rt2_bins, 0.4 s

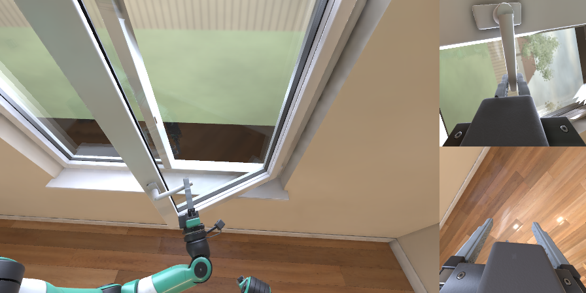R 335 25 982, 0 0 -100, 0 -100 0, 80. L 309 375 1320, 30 91 29, -3 -29 96, 17. Base. Camera 243 66 1827, 36 57 -74, 84 -54 0

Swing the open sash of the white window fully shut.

0 128 128 128 128 128 128 0 129 151 128 127 128 117 255 128 128 128
